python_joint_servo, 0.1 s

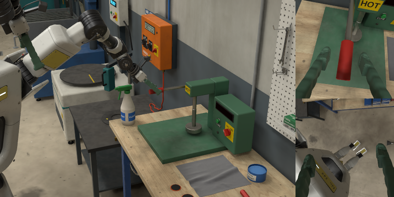R joints 169 7 -140 67 84 87 65, 358 -18 1659, -6 41 -91, 80 -53 -29, 124. L joints 140 21 118 103 34 -16 7, 435 820 1215, 48 48 -73, 71 -71 0, 59. Torso joints 579. Camera 1227 -984 2064, -38 82 -42, 91 42 -1
right.servo_j([2.953, 0.130, -2.441, 1.163, 1.462, 1.525, 1.132])
right.gripper.move(0.124)
left.servo_j([2.449, 0.366, 2.058, 1.798, 0.597, -0.271, 0.128])
left.gripper.move(0.059)
torso.move(0.579)

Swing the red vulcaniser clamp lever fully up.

right.servo_j([2.954, 0.130, -2.442, 1.163, 1.463, 1.524, 1.132])
left.servo_j([2.449, 0.365, 2.058, 1.798, 0.597, -0.271, 0.128])
left.gripper.move(0.022)
